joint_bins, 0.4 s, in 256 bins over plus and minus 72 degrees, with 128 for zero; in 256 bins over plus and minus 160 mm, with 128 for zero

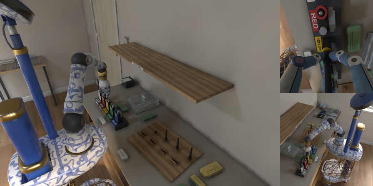R joints -56 37 -6 88 3 56 86, 388 396 171, 1 -3 -100, 80 -61 3, 13, tips 0 -12 147, 13 8 146, -14 9 146. Torso joints 526. Base. Camera -4 -787 915, 44 73 -51, 85 -53 -2

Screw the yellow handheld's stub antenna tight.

117 131 109 126 145 131 205 0 128 128 128 127 128 127 128 127 128 128 128 128 128
